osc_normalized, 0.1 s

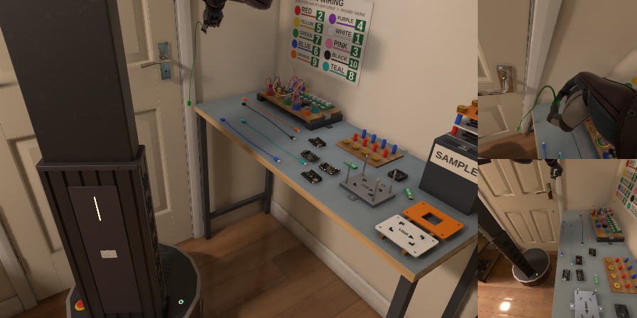R 377 -296 1146, 6 34 -94, 99 -17 0, 3, tips 16 28 91, 15 49 92, 6 38 53, -9 36 47, -18 35 43. Base. Camera -973 -360 1446, 85 -4 -53, -4 -100 1

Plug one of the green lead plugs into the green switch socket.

[0.000, 0.000, 0.000, 0.000, 0.000, 0.000, 1.00, 0.000, 0.000, 0.000, 0.000, 0.000, 0.000, 0.000, 0.000, 0.000, 0.000, 0.000, 0.000, 0.000, 0.000, 0.000, 0.090, -0.140, 0.000]
